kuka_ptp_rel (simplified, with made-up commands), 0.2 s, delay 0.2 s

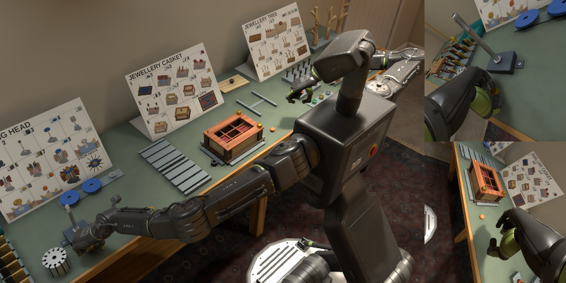R joints 94 89 -102 126 95 -46 -16, 370 -285 128, 2 0 -100, 66 75 1, 16, tips 17 25 107, 17 69 108, 7 43 74, -10 40 66, -22 39 60. L joints 58 83 -86 64 77 -29 35, 420 702 4, 1 0 -100, -77 -64 0, 8, tips 18 -29 106, 18 -61 107, 6 -44 70, -9 -40 62, -21 -40 55. Torso joints 397. Base. Camera -391 886 1125, 56 -50 -67, -67 -74 -1

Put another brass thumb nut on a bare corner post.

R: GRIP(16.1)
L: PTP_REL {A1 3.44, A2 2.68, A3 4.05, A4 2.99, A5 -0.38, A6 -7.07, A7 -2.26}
L: GRIP(0.0)
L: SET_index({index_x 0.2, index_y 0.9, index_z 0.0})
L: SET_middle({middle_x 0.0, middle_y 0.0, middle_z -1.0})
L: SET_ring({ring_x 0.1, ring_y 0.0, ring_z -1.6})
L: SET_little({little_x -0.3, little_y 0.0, little_z -1.3})
